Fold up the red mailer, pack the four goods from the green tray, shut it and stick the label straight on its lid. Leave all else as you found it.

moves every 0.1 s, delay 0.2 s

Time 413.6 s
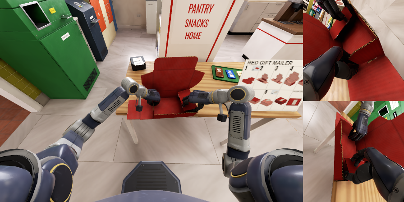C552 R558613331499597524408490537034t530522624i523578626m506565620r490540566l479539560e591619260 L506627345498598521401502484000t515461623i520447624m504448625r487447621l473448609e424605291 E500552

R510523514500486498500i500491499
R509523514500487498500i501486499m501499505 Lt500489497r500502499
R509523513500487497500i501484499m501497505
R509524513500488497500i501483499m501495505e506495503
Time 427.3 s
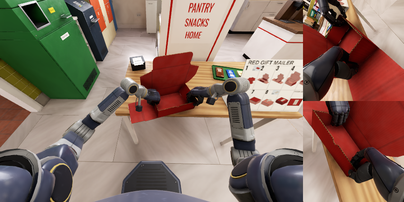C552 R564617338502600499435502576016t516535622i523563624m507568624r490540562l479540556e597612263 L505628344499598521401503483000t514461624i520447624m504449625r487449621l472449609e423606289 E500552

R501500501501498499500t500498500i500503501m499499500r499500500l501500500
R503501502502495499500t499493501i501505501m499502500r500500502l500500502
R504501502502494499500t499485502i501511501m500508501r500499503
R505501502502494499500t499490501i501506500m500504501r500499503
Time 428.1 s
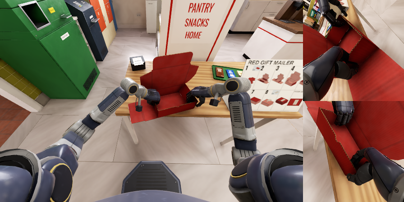C552 R566617339504600503426501568042t515519624i524575625m507576625r490540564l478540557e598612263 L505628344499598521401503483000t514461624i520447624m504449625r487449621l472449609e423606289 E500552

R503502506503490499500t500496500i500504500m499506500r500501501
R502502509504488499500t501500500i500499500m499500500e506493505
R501502511504486498500m499499500l501499501
R500502513504484498500t500503500i500497500m499501500
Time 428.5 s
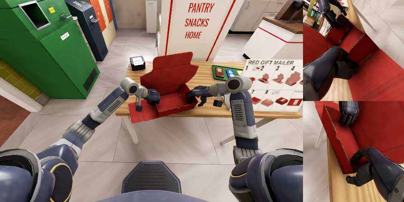C552 R567617341506600508418500557053t515514624i524580625m506585625r490540566l478540559e600610265 L505628344499598521401503483000t514461624i520447624m504449625r487449621l472449609e423606289 E500552

R499502513504484500500t500508499i499497500m500497499r500500499l501500500
R499502511504485501500r500500498l500500498
R499502509503486501500m500496500r500500497
R499502507503486501500t500502500l500500498
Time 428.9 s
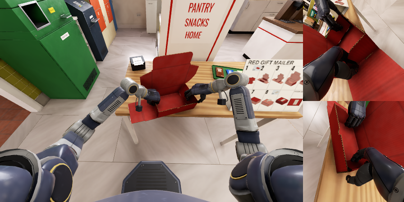C552 R567618346504599515407499536047t515519624i523577625m506585625r490540566l479539559e602606269 L505628344499598521401503483000t514461624i520447624m504449625r487449621l472449609e423606289 E500552

R498502507502486501500
R498502507502487502500t500503500i500497500m500496500
R498501507502487502500t500504500i500496500m500496500r500501499
R498501507502486501500m500496500
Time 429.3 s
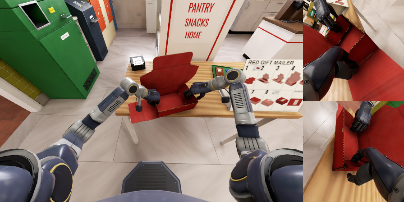C552 R566618350499598519401496515042t515522624i523576625m506582625r490540563l479539557e602603274 L505628344499598521401503483000t514461624i520447624m504449625r487449621l472449609e423606289 E500552

R498502507502487501500t500503500i500496500m500496500
R499502507502488501500t500503500i500496500m500496500
R499502506502488501500t500503499i500495499
R499502506502489500500t500503499i500495499m500497499
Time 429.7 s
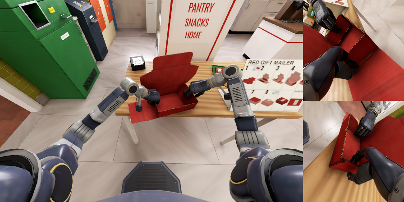C552 R565619352492597521400493494034t516526624i524574625m506577625r490541562l479539557e601600279 L505628344499598521401503483000t514461624i520447624m504449625r487449621l472449609e423606289 E500552

R499502505502490499500t500503499i499495499
R499502505502492498500t500502500
R498503504502493498500m500499500
R499504503502495497500l500500499
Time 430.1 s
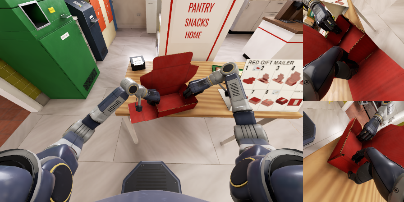C552 R564619355488597523403494477028t516530623i524572625m506574624r490541562l479539557e601597283 L505628344499598521401503483000t514461624i520447624m504449625r487449621l472449609e423606289 E500552

R499505501501497496500t500502500i500495500m500498500e502496501
R498505501501499496500t500503500i500495500m500498500r500500499l500501499
R499503500501500497500i500495500m500498500
R499501500500500498500t500503499i500495499m500498500
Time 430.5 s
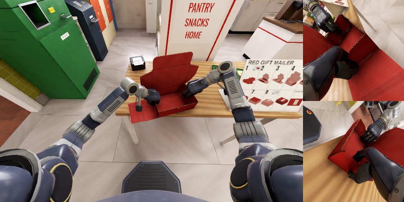C552 R564621356491597525404499471024t516532623i523570625m506572624r490541561l479539556e601595284 L505628344499598521401503483000t514461624i520447624m504449625r487449621l472449609e423606288 E500552

R500499500t500504499i500494499m500497500
R500497500t500505499m500497500
R500496500t500506499i499493499m500497500
Rt500507498i499492498m500497499
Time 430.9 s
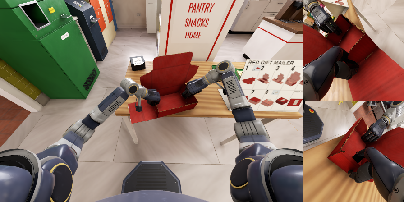C552 R564620356493597525404501471019t516534623i524568625m506569624r490541561l479540556e601595284 L505628344499598521401503483000t514461624i520447624m504449625r487449621l472449609e423606288 E500552

Rt500508498i499490498m500496499r500500499l500500499
Rt500509497i499490498m500496499
Rt501510497i499490498r500500497l500501498
Rt501512496i498489497m500496499l500501498
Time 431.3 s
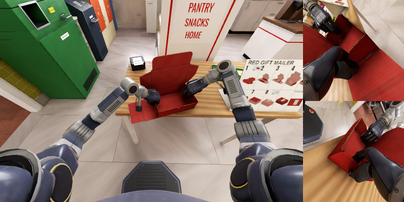C552 R564620356493597525404501471015t516536623i524567625m506566624r490541561l478540555e601595284 L505628344499598521401503483000t514461624i520448624m504449625r487450621l472449609e423606288 E500552

Rt501513496i498489497r499501498l500501498
Rt501514495i498488497m500495499
Rt501515494i499487496r500501499
Rt502517494m499494498r500501499l501500499
